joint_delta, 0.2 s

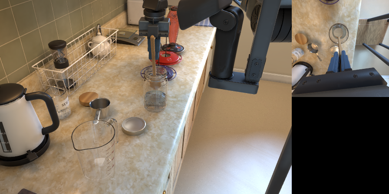R joints 71 96 -84 136 99 -89 -36, 657 -55 254, 0 3 -100, -98 -19 0, 10. Torso joints 457. Camera 419 725 621, 27 -79 -55, -95 -32 -1

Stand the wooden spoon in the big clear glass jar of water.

R539462473483485523444490
